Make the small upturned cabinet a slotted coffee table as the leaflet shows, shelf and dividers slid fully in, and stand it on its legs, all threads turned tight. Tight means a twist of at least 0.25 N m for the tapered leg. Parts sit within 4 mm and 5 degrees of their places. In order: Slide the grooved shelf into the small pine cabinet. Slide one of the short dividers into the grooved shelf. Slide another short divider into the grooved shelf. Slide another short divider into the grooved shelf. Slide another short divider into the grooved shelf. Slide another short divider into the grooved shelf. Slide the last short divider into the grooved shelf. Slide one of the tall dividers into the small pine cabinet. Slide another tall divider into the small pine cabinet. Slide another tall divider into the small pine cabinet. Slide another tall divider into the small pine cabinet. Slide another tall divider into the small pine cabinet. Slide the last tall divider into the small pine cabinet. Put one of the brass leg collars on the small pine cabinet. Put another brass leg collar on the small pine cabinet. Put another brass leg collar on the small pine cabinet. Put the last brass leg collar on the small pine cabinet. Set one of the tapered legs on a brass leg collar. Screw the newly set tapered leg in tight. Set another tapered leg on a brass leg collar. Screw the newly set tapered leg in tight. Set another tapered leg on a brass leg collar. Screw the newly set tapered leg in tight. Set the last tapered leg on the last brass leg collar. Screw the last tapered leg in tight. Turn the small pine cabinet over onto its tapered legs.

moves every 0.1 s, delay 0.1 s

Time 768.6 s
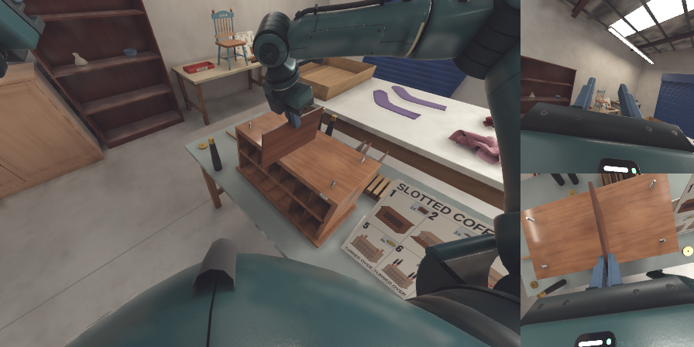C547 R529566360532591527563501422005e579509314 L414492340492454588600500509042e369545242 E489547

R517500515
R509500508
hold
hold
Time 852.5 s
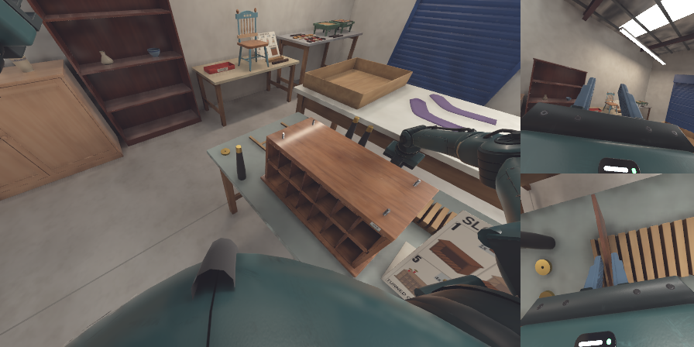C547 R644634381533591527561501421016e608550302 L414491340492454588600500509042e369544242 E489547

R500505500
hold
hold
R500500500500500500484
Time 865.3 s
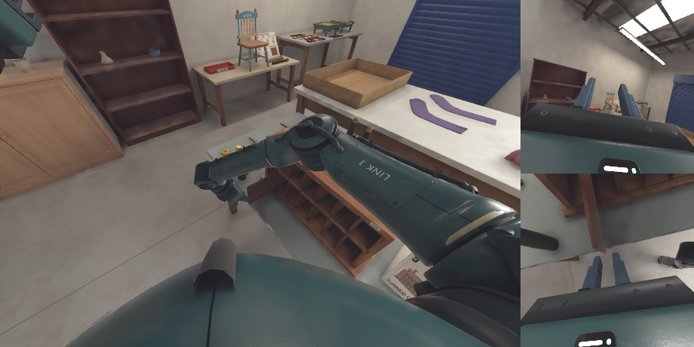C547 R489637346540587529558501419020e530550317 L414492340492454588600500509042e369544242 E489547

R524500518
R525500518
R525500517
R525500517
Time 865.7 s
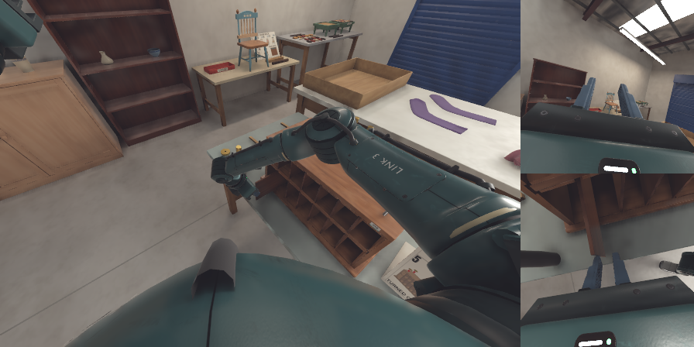C547 R500637354540587529558501419020e538548320 L414492340492454588600500509042e369544242 E489547

R525500518
R525500518e516495504
R525500518
R523500517
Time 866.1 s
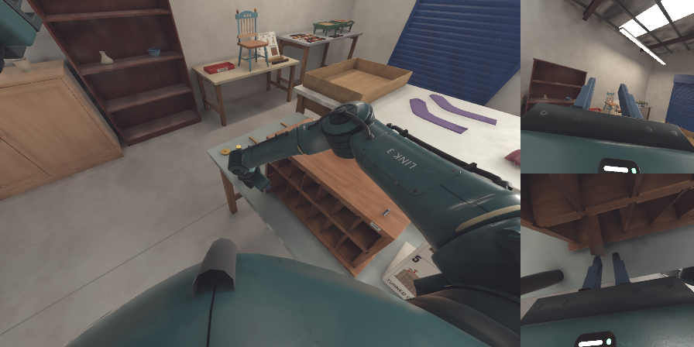C547 R511637362540587529558501419020e546546321 L414491340492454588600500509042e369544242 E489547

R521499515e518506502
R517500512e516508501
R511501506
hold
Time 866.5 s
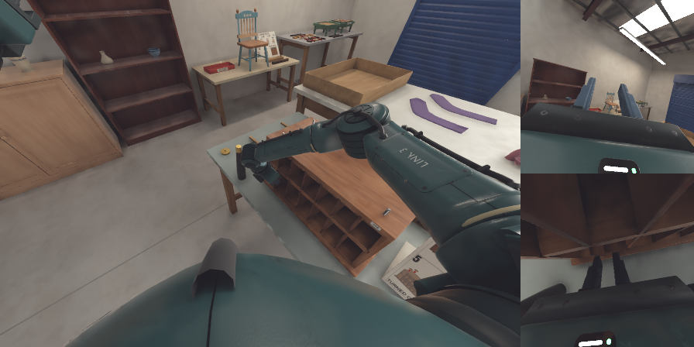C547 R518636367540587529558501419020e552548322 L414491340492454588600500509042e369544242 E489547

hold
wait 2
R502500502
R504500503
R505500503
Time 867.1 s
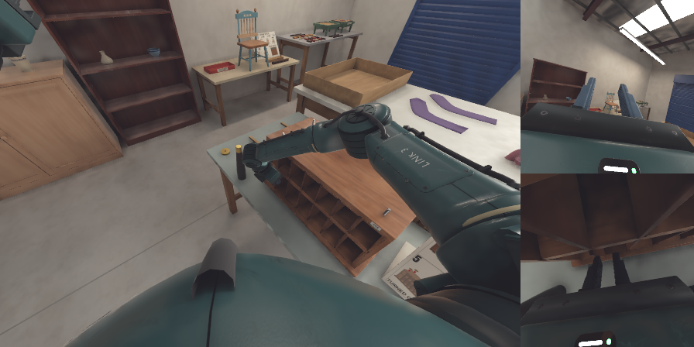C547 R519636367540587529558501419020e553548322 L414491340492454588600500509042e369544242 E489547

R504500503
R504500504
R506500504
R508500505
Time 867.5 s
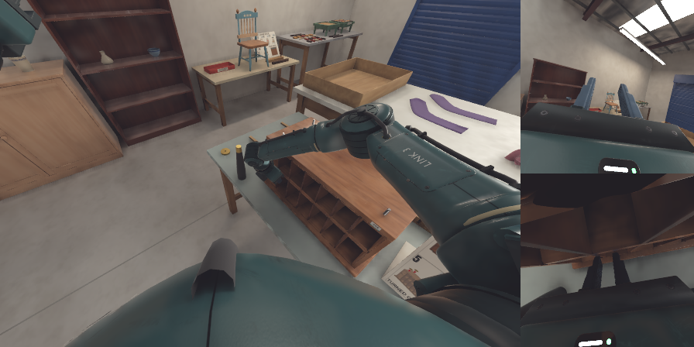C547 R520636368539587529558501419020e554548322 L414491340492454588600500509042e369544242 E489547

R500500500
hold
hold
R501500500500500500500
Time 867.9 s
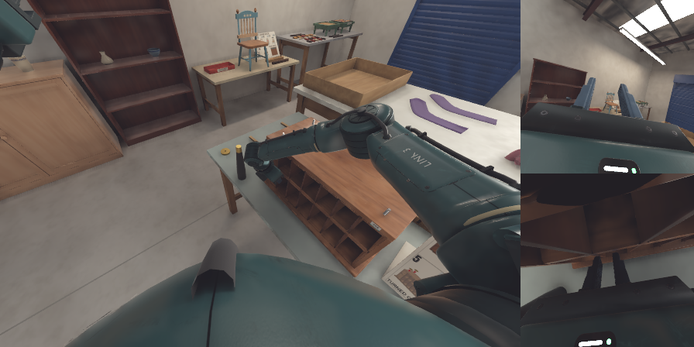C547 R519636368539587529558501419020e553548322 L414491340492454588600500509042e369544242 E489547

hold
hold
R492497495
R485493489
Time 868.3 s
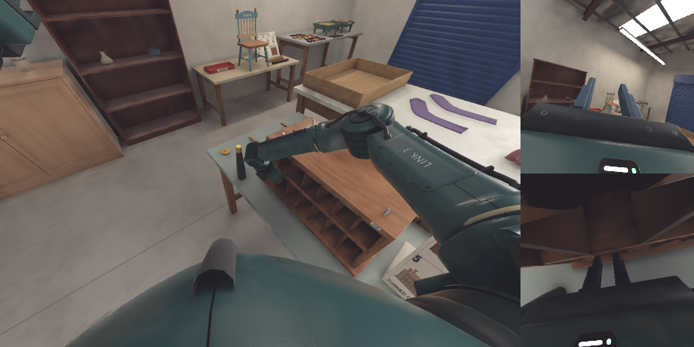C547 R519636368539587529558501419020e553548322 L414491340492454588600500509042e369544242 E489547

R482482487500500499500
R485469490
R492459494e503472502
R498453498
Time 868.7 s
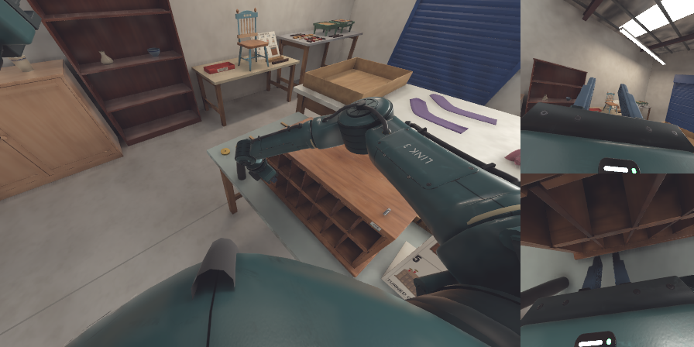C547 R512626363540587530558501419020e552540322 L414491340492454588600500509042e369544242 E489547

R500452500
R500452500
R500452500e507473498
R500452500e505472497
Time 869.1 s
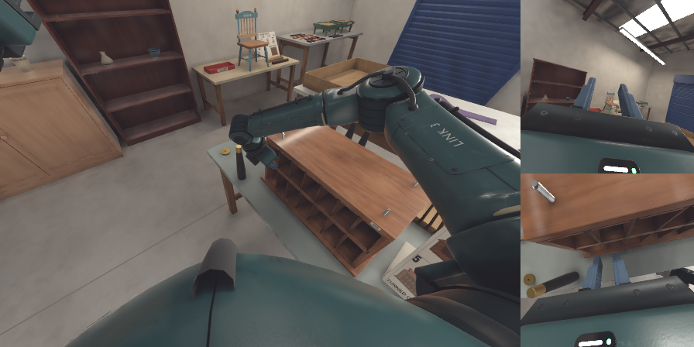C547 R512605363540587530558501419020e556528322 L414491340492454588600500509042e369544242 E489547

R500454500e505474496
R500459500e504479496
R500469500e503484496
R500479500
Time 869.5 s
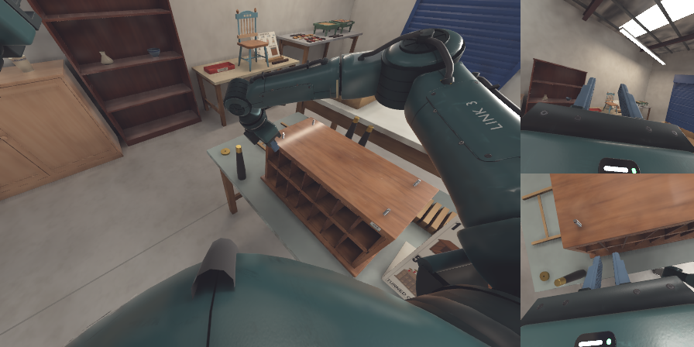C547 R512586363540587530558501419020e558519320 L414491340492454588600500509042e369544242 E489547

R500490500
hold
hold
hold
R500500500 B500502496
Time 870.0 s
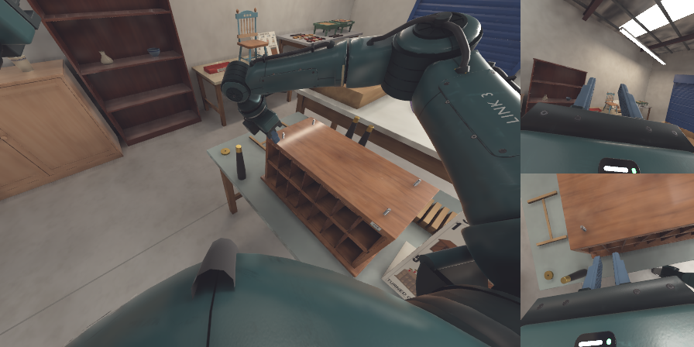C547 R512582363540587529558501419020e558517320 L414491340492454588600500509042e369544242 E489547

B501505488
B502509478
B503512469
B503515461
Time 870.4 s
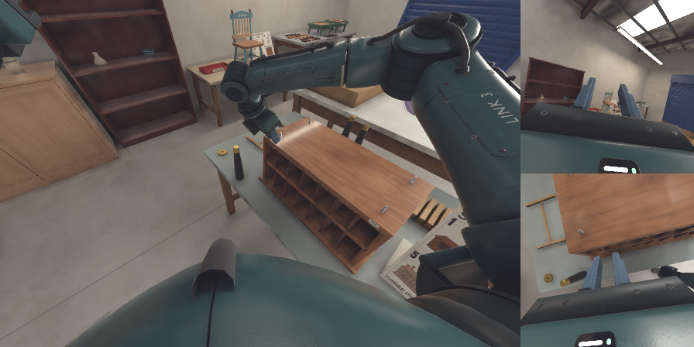C547 R512582363540587529558501419020e559517319 L414491340492454588600500509042e369544244 E489547

B504518453
B505521446
B506524439
B506526434
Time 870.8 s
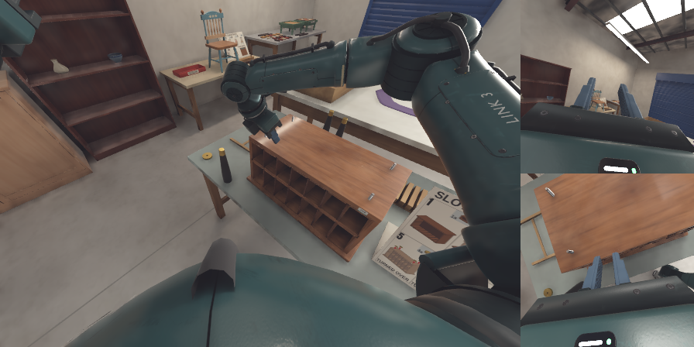C547 R512582363540587529558501419020e559517319 L414491340492454588600500509042e368544246 E489547

B507527429
B507528425
B508530422
B508531419
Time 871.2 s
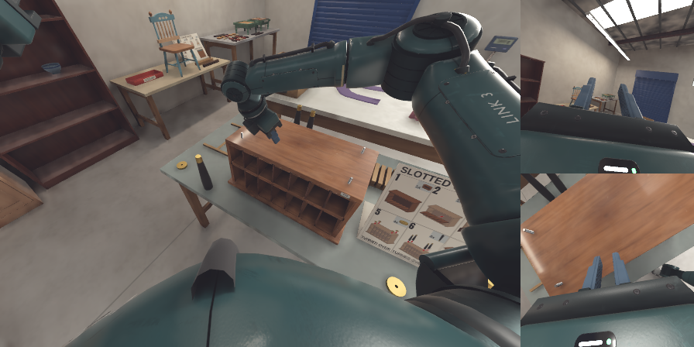C547 R512582363540587529558501419020e559517318 L414491340492454588600500509042e368544247 E489547

B508532419
B508531419
B508531420
B508530422
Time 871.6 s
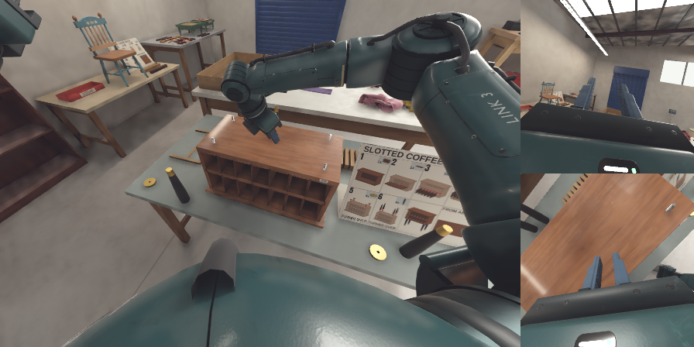C547 R512582363540587530558501419020e560517319 L414491340492454588600500509042e368544247 E489547

B508529424
B507528428
B506526433
B505524438
